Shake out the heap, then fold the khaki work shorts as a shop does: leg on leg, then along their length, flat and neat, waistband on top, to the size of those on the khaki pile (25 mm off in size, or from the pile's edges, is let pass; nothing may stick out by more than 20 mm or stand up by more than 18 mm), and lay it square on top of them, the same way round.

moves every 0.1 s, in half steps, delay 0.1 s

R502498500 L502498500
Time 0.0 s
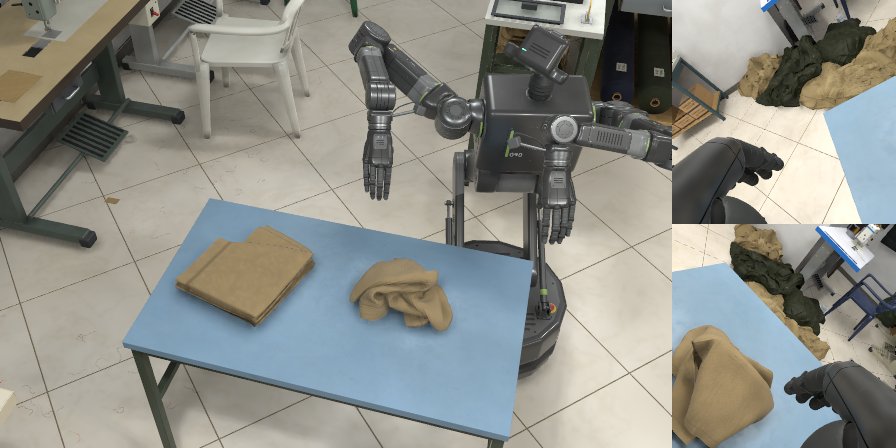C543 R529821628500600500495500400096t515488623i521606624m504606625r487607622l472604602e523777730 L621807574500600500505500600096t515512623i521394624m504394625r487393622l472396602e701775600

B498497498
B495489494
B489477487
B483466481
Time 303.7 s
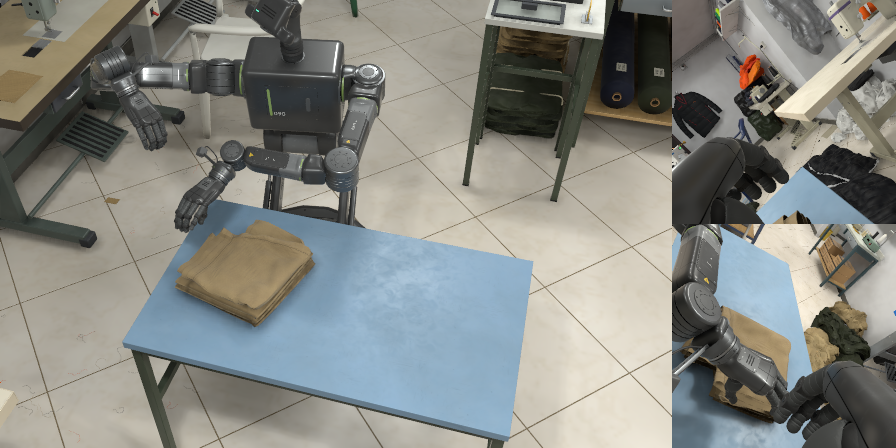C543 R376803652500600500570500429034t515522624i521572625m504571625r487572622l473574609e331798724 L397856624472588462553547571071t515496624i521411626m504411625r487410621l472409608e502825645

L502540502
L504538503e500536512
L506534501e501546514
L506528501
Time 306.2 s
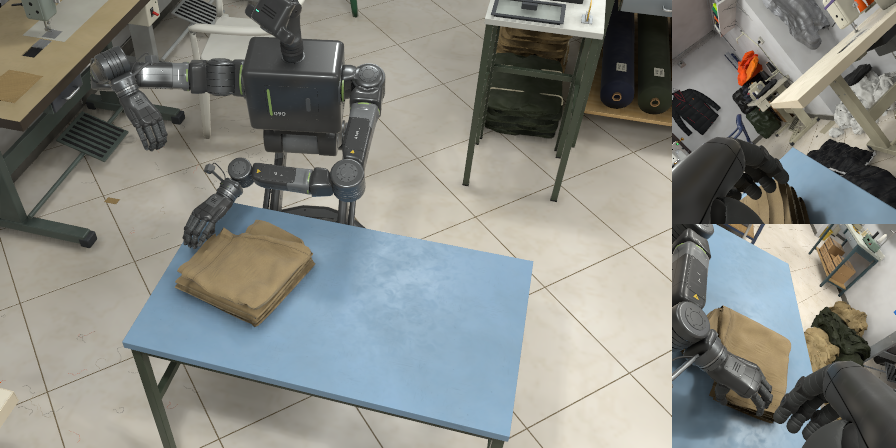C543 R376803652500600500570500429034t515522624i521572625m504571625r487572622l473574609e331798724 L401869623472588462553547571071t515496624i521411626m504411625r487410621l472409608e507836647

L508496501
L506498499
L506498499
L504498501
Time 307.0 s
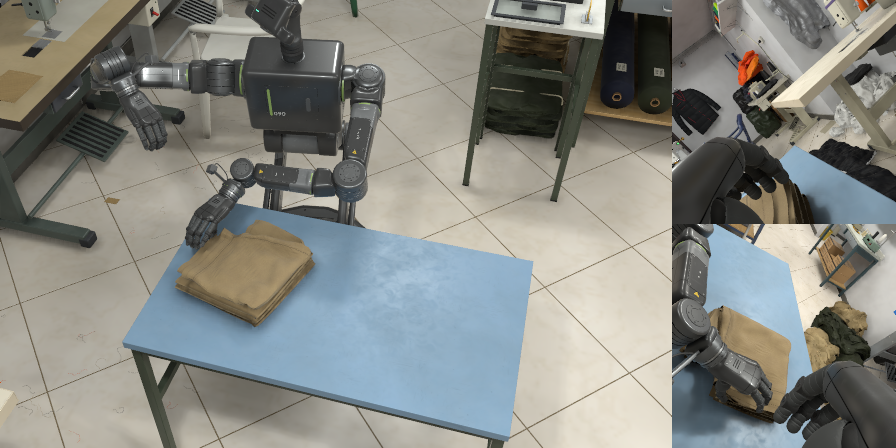C543 R376803652500600500570500429034t515522624i521572625m504571625r487572622l473574609e331798724 L402869623472588462553547571070t515496624i521411626m504411625r487410621l472409608e508836647

L476492510
L484488509
L494478509
L502468511e493482495
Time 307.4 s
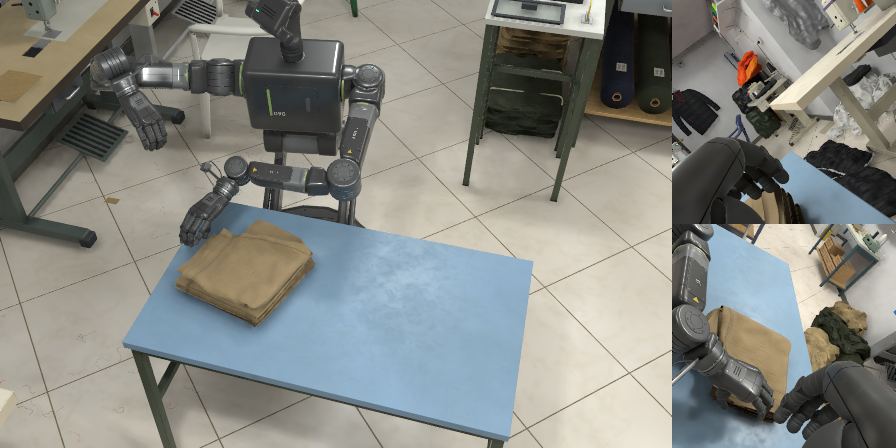C543 R376803652500600500570500429034t515522624i521572625m504571625r487572622l473574609e331798724 L398868624472588462553547571070t515495625i521411626m504411625r487410621l472409608e504836648

L506458511e498476491
L510452512e500474492
L512452514502498500500e499476494
L516456513502496498500
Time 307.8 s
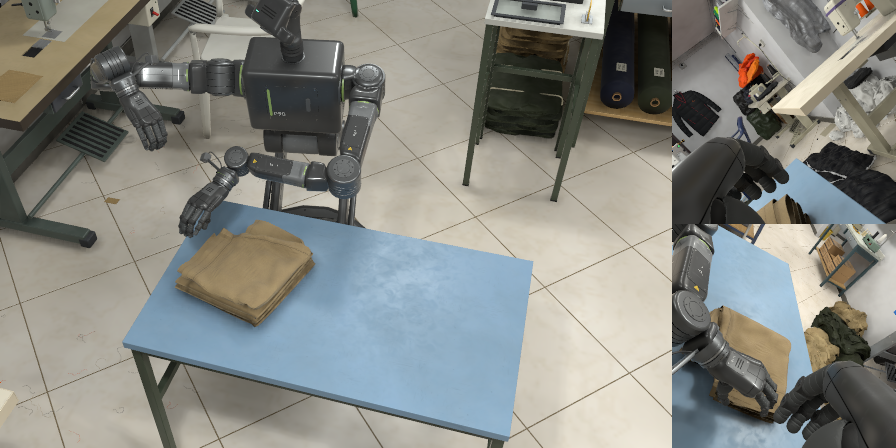C543 R376803652500600500570500429034t515522624i521572625m504571625r487572622l473574609e331798724 L399860626472588462552547571070t515495625i521411626m504411625r487410621l472409608e504832646

L522464512505492497500
L529468509507490495500
L539468507509490496500e512466488
L548470505509492496500e523452484
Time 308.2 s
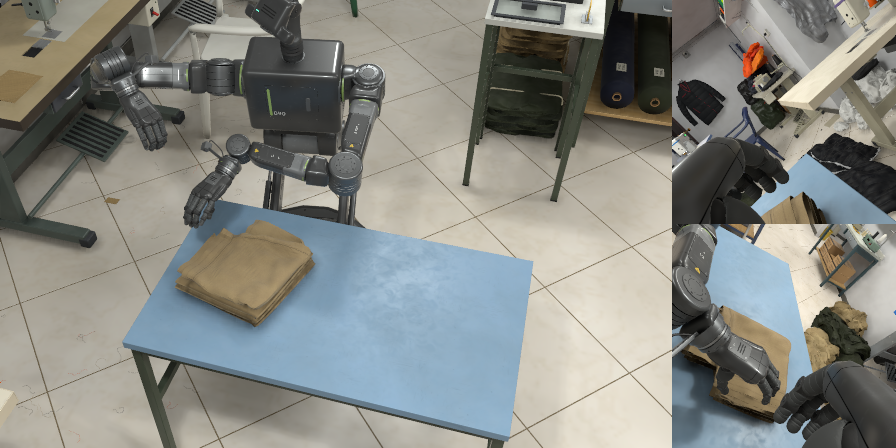C543 R376803652500600500570500429034t515522624i521572625m504571625r487572622l473574609e331798724 L403853629476590464549543576070t515495625i521411626m504411625r487410621l472409608e504829645

L557472503507490495500e529456485
L559476501509490494500
L561476499509490494500
L559478499509490494500
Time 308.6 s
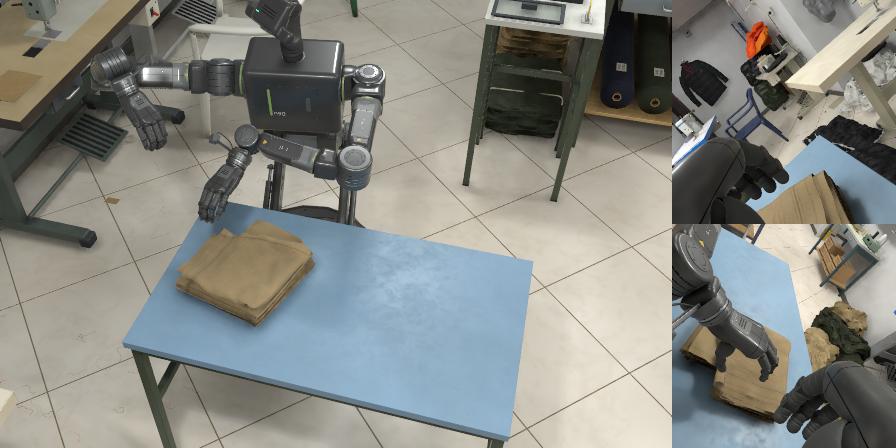C543 R376803652500600500570500429034t515522624i521572625m504571625r487572622l473574609e331798724 L414848629481593468546537581069t515495625i521411626m504411625r487410621l472409608e510821642

L555484498509490496500
L553486498509490496500
L549488497509490496500e529488497
L547488497507490495500
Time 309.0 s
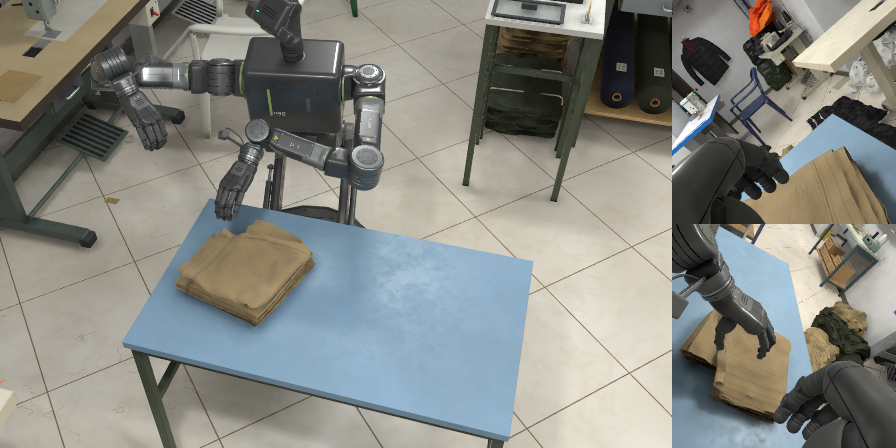C543 R376803652500600500570500429034t515522624i521572625m504571625r487572622l473574609e331798724 L425845628486595473541530586069t515495625i521411626m504411625r487410621l472409608e517820641

L546488494507492495500
L546492494509492496500
L542492494509492498500
L540494495507492497500
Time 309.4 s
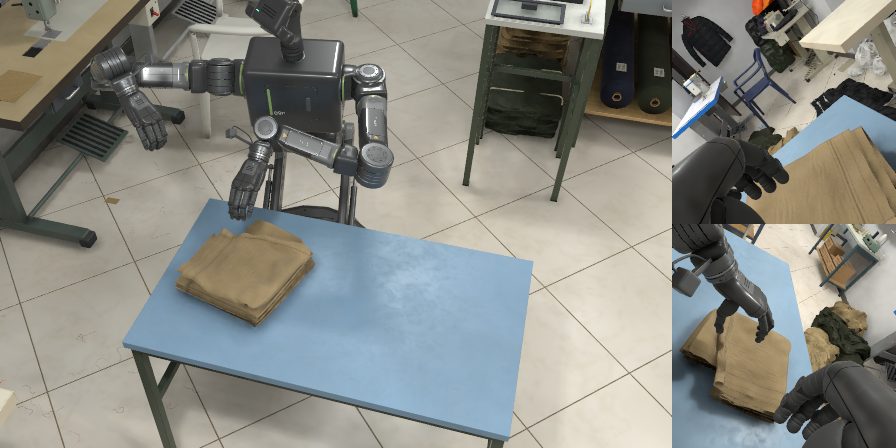C543 R376803652500600500570500429034t515522624i521572625m504571625r487572622l473574609e331798725 L434844627491597478536524590069t515495625i521411626m504411625r487410621l472409608e523818641

L536494495507492497500
L534496494507494497500
L531496496504494499500
L527496497504496499500
